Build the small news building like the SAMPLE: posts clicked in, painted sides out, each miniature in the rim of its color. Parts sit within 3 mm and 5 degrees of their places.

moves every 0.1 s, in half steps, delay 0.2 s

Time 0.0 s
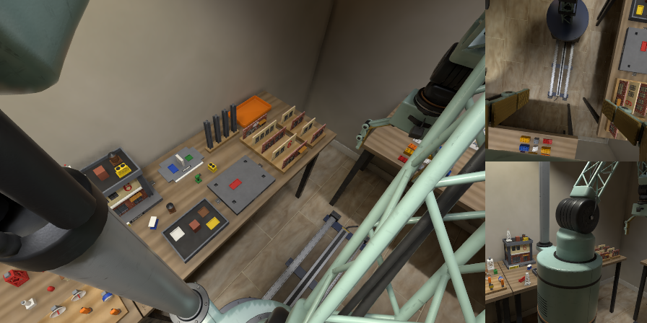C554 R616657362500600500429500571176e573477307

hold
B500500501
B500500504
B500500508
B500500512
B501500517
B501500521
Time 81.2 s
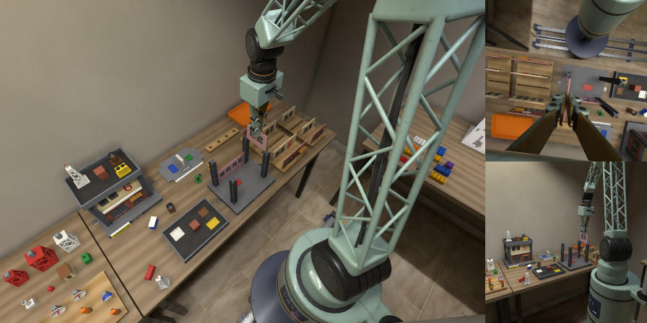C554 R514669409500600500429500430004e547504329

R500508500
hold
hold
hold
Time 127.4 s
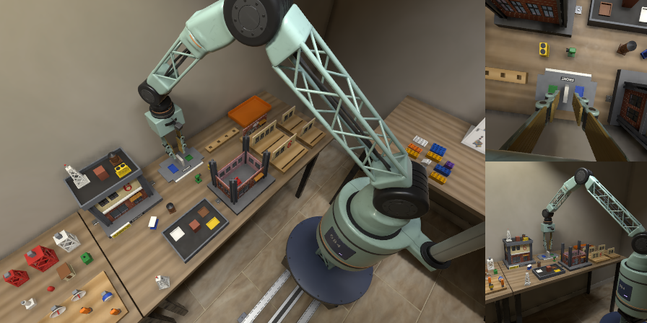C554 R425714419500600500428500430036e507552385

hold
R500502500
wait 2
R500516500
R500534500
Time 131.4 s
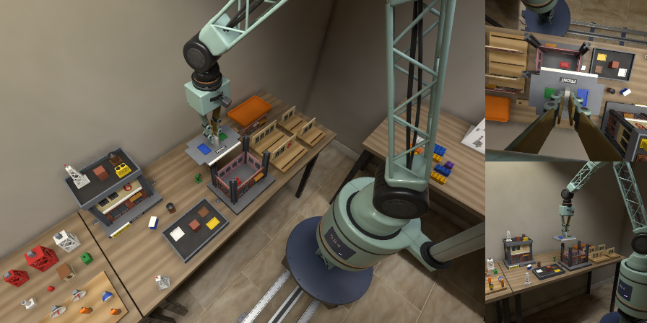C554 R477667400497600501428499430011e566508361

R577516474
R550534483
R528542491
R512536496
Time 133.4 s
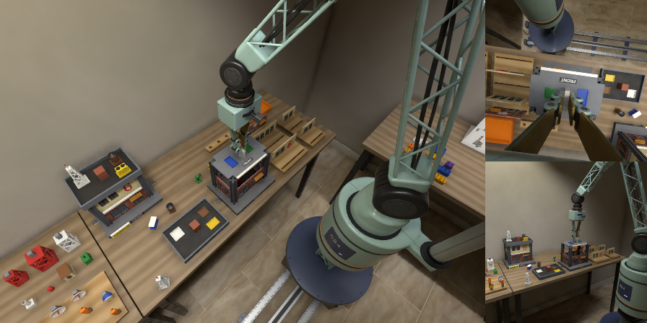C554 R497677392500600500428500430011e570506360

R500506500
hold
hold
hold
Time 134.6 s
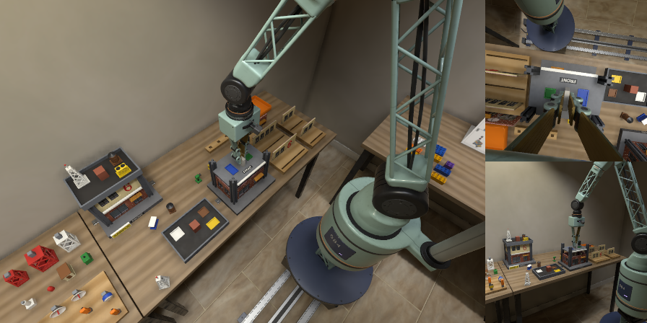C554 R497693392500600500429500430011e558512366

R500524500
R500518500
hold
hold
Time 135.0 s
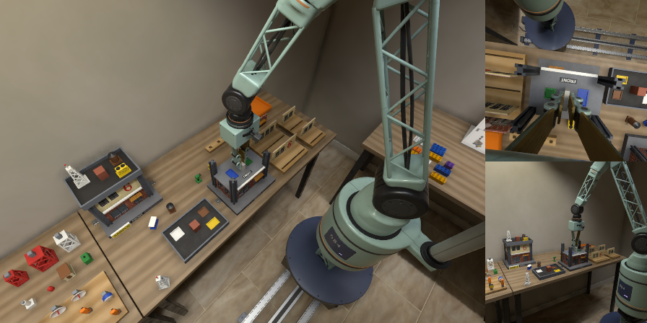C554 R497700392500600500429500430011e553514368

hold
R500500500
R500500500500500500519
hold
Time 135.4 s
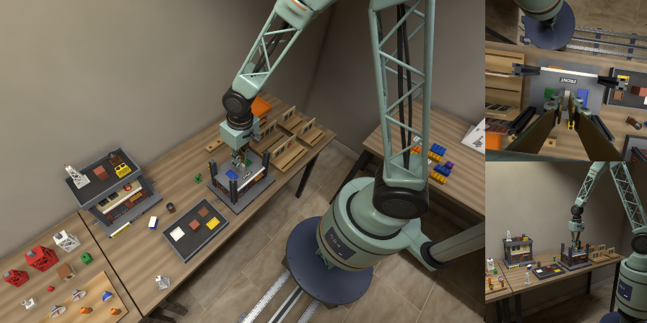C554 R497700392500600500429500430011e553515368

hold
hold
hold
hold
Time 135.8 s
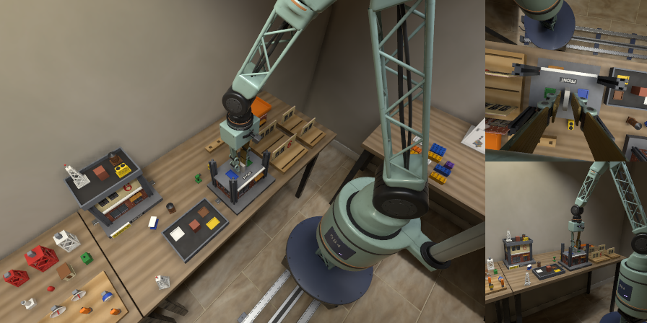C554 R497700392500600500429500430030e553515368

R500488500
R500470500500500500536
R500442500
R496422498
R478414488500496500500
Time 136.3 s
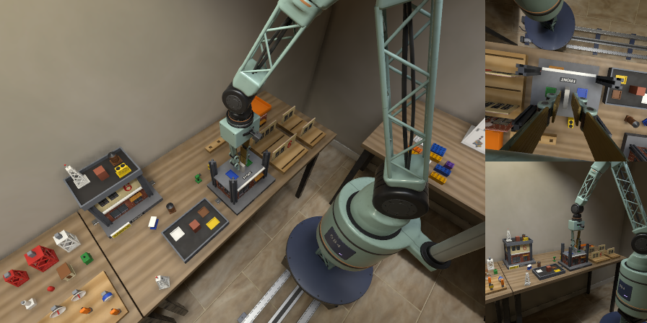C554 R497694392500600500429500430038e558512366

R455424473500492498500
R425448458500486498500
R405472446498480498500
R395496440498478500500
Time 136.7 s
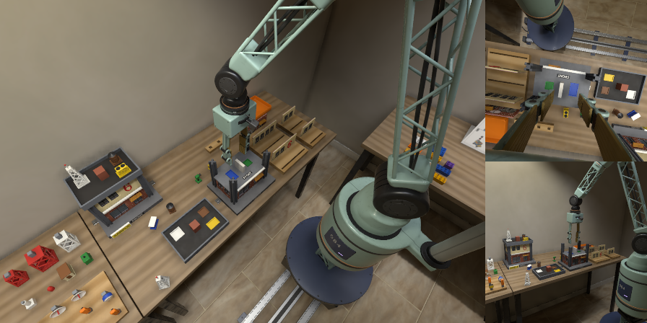C554 R489679388500600501432500426066e564508359

R393508440498478500500
R397516440498478502500
R395520440498478504500
R395522440498476504500
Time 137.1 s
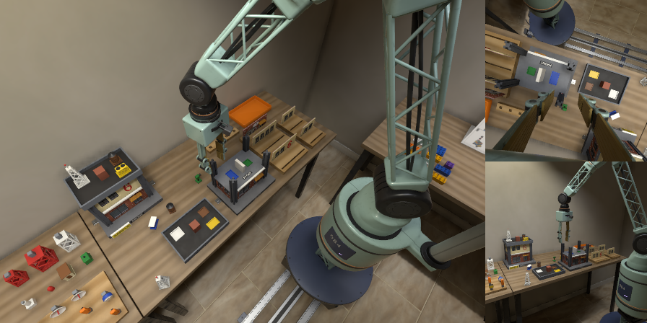C554 R468679376502600501444502417066e550514355

R395522440498476504500
R393526440498478504500
R395526438498478504500
R395534440498478504500
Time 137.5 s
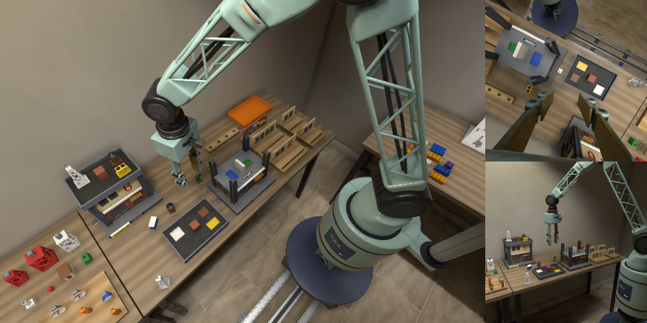C554 R446683364502600501459502409066e534522350

R395542440496476504500
R397552442496474504500
R403562444498472504500
R415576450498474506500
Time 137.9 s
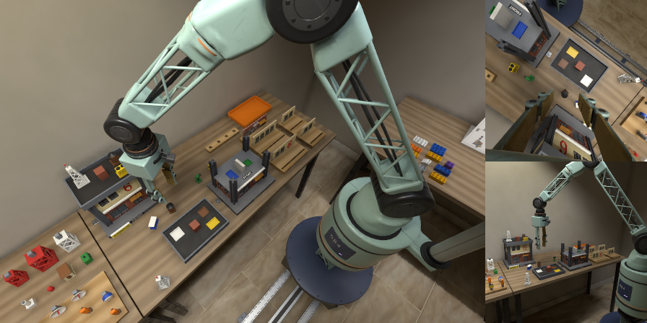C554 R425691352502600500474501403066e517534345

R429584459498476506500
R451586471498482506500
R468580481498488506500
R482570490500494506500
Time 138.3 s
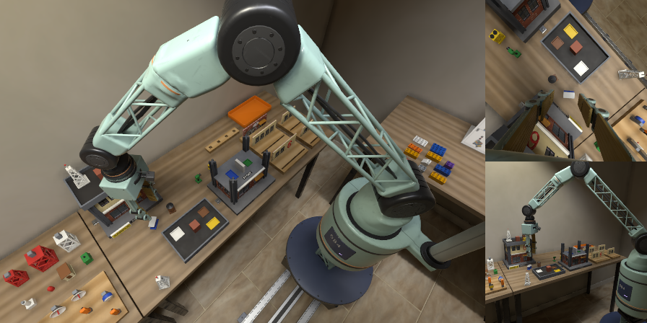C554 R411706343503600500491501400066e501548341

R490556494500496504500
R498540496
R500526500
hold
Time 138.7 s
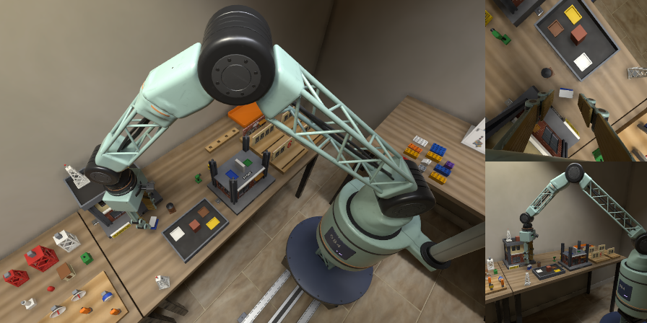C554 R408718342501600501494501400066e495555340

hold
R500500500
hold
hold
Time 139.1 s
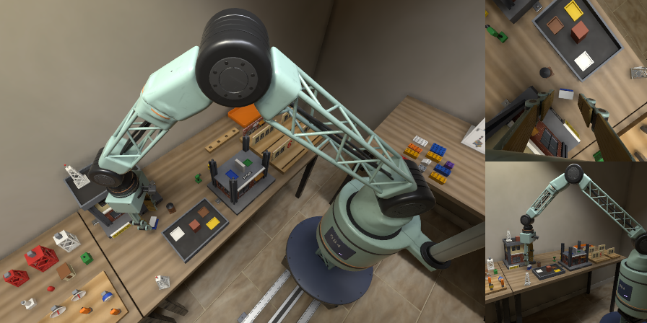C554 R408719342500600500494500400066e495555340

hold
R500510500
R500522498
R500534498
R500538500
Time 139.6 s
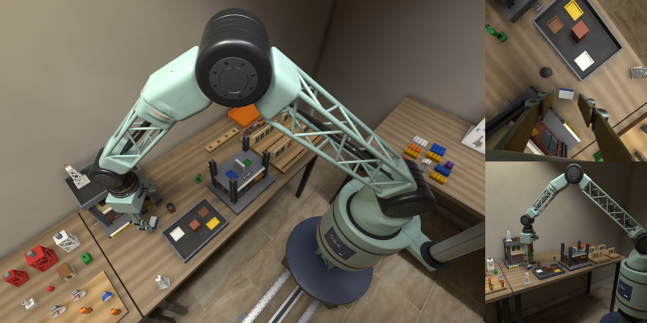C554 R408721342500600500494500400066e494556340

R500530500
R500520500
R500508500
hold
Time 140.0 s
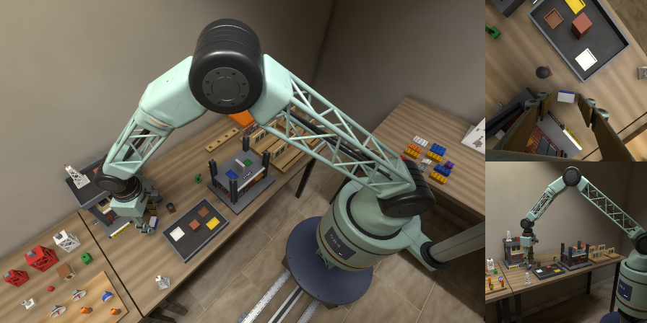C554 R408728342501600500494500400066e491560340

hold
R500498500500500500472
hold
hold
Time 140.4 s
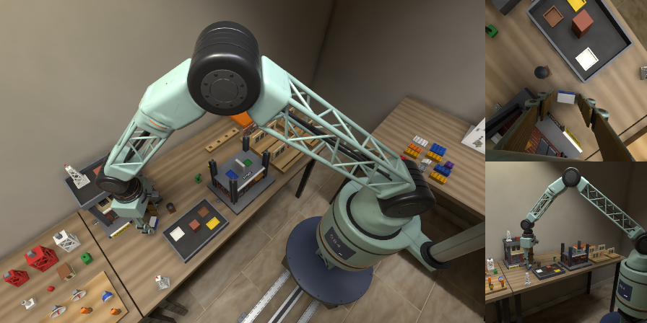C554 R408728342500600500494500400066e491560340

hold
hold
hold
hold
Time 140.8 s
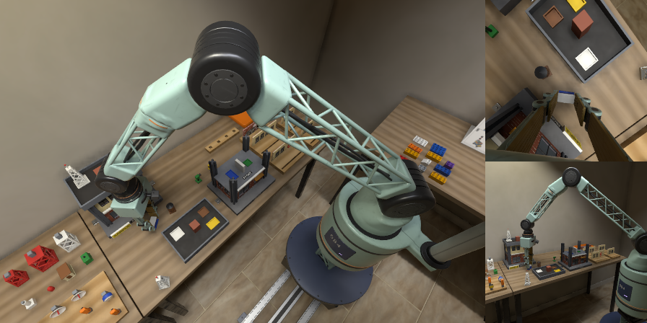C554 R408728342500600500494500400042e491560340

R500500500500500500493
hold
hold
R500500500500500500504
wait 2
R500486500
R502470500
R508440504500496500500
R518418508500490500500
R536398519498482500500
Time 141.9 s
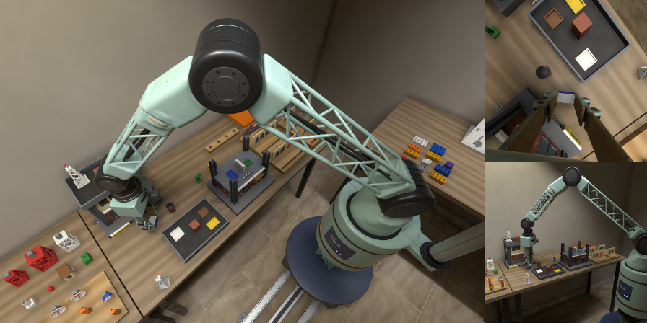C554 R408724342500600500494500400042e494556340

R553396529498474498500
R569406539500468496500
R581414544500466496500
R591426550500468496500
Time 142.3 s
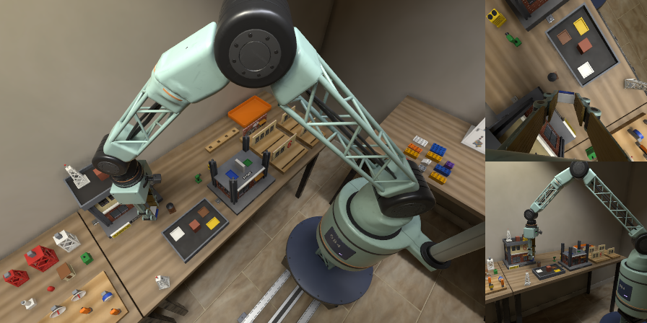C554 R417704346498600500509500400042e509540343

R599436552500470496500
R601446554502472494500
R601454554502474494500
R599458554502474494500
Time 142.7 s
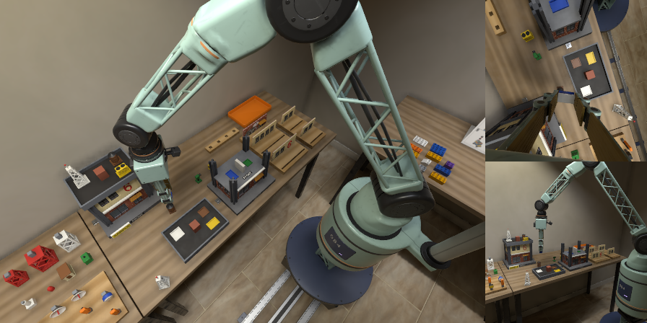C554 R436689356498600499531500405042e528526348

R599462554502472496500
R595464552502472496500
R593466550502474494500
R595466550502476494500
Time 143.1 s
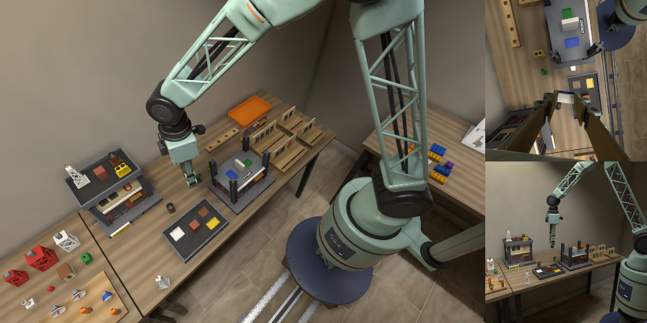C554 R456681367498600499549501413042e546515352

R597470552502478494500
R597482552502480496500
R589498550502482496500
R569524537502486494500
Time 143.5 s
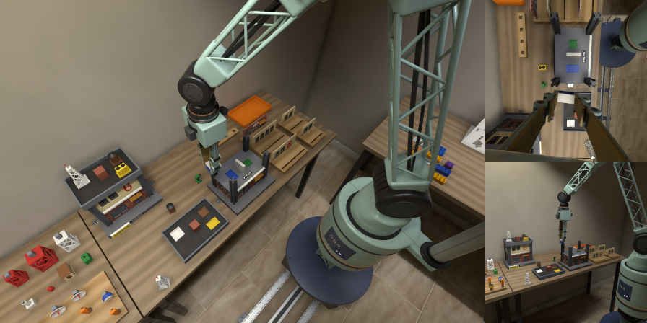C554 R475674377498600499563501423042e562508355

R547550527502492494500
R522574514
R510580504502498498500
R500572500
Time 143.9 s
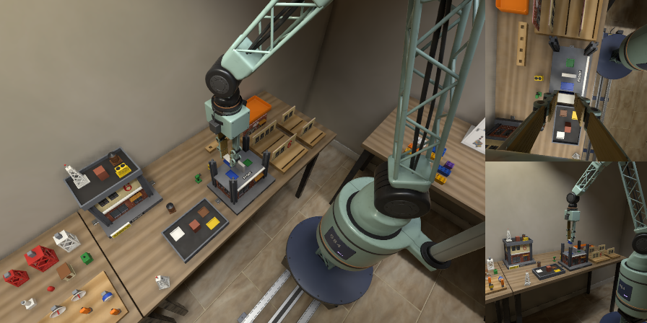C554 R488680384500600499569500428042e562509359

R502556500
R500538500
R500524500
hold
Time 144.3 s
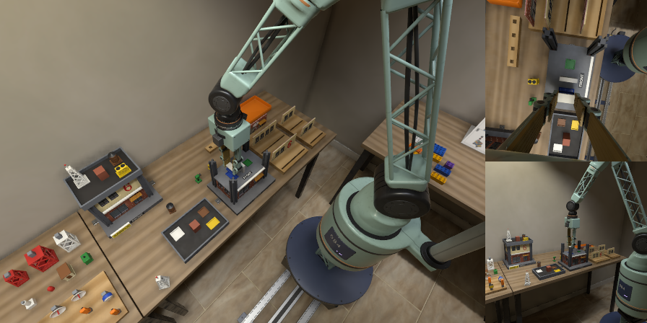C554 R488694384500600500570500429042e552514362

R500502500
hold
hold
hold
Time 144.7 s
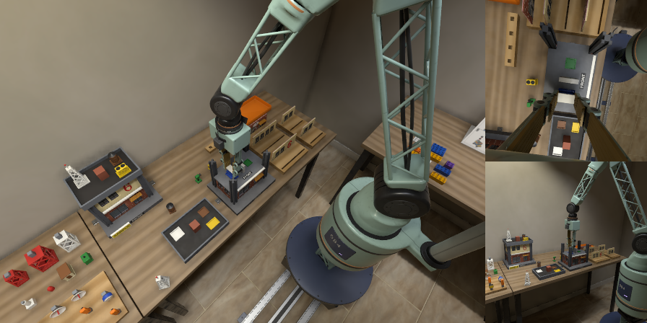C554 R488696384500600500570500429042e552514362

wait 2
R500502500
R502506498
R502508498
R500510498
R500510500
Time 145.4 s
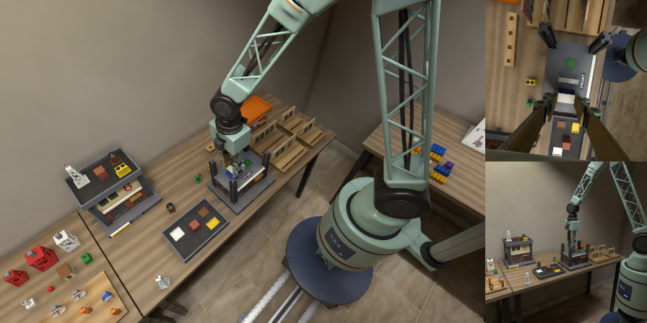C554 R489697384500600500570500429042e551514362

R500512500
R500510500
R500500500
hold
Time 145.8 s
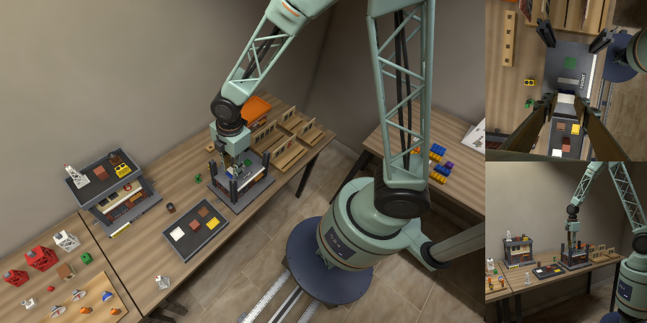C554 R489699384500600500570500429042e549515363

hold
hold
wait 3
R498500500
hold
